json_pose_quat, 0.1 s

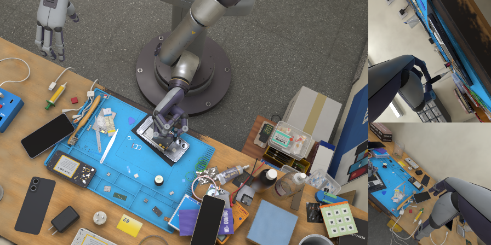R 562 -234 276, 0 0 -100, 100 0 0, 106, tips 16 -12 136, 28 115 137, 6 116 138, -18 116 134. L 691 121 96, 78 63 -5, -63 78 -4, 0, tips 18 -40 113, 24 -60 114, 6 -32 78, -11 -28 71. Camera 1059 178 1154, -37 -4 -93, -28 96 7
{"right": {"position": [0.562, -0.234, 0.276], "rotation": [0.000, 0.707, 0.707, 0.000], "gripper": 0.106, "thumb": [0.016, -0.012, 0.136], "index": [0.028, 0.115, 0.137], "middle": [0.006, 0.116, 0.138], "ring": [-0.018, 0.116, 0.134]}, "left": {"position": [0.691, 0.121, 0.096], "rotation": [0.653, -0.256, 0.680, 0.216], "gripper": 0.000, "thumb": [0.018, -0.040, 0.113], "index": [0.024, -0.060, 0.114], "middle": [0.006, -0.032, 0.078], "ring": [-0.011, -0.028, 0.071]}}

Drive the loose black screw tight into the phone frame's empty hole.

{"left": {"position": [0.689, 0.123, 0.095], "rotation": [0.617, -0.345, 0.640, 0.300], "gripper": 0.001, "thumb": [0.018, -0.049, 0.106], "index": [0.023, -0.053, 0.110], "middle": [0.005, -0.031, 0.079]}}
